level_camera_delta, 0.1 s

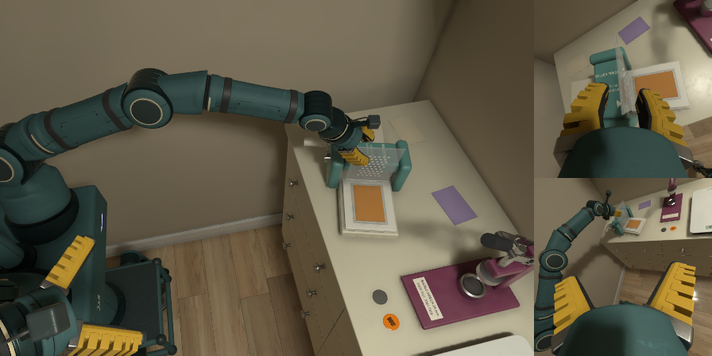R -181 443 147, 59 52 61, 53 32 -78, 87. L 236 706 581, 69 72 8, -27 36 -89, 39. Camera 912, 0 82 57, 100 0 0

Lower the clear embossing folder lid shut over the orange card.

R500500500 L501505475501502494499
